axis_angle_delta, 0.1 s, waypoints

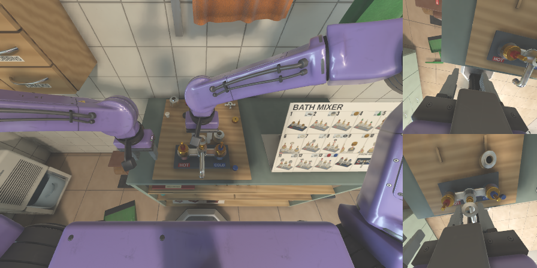R 394 -2 173, 0 0 -100, 0 -100 0, 37. L 334 187 164, 0 0 -100, 2 -100 0, 51. Base. Head 0 57. Camera 120 0 629, 54 0 -84, 0 -100 0

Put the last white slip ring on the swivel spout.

right position: 0.0 0.0 -3.5; rotation: -0.72 -0.52 0.46 0.3; gripper: 2.4
left position: 0.1 0.1 0.0; rotation: -0.95 0.30 -0.12 0.3
base: 0.0 0.0 -0.1
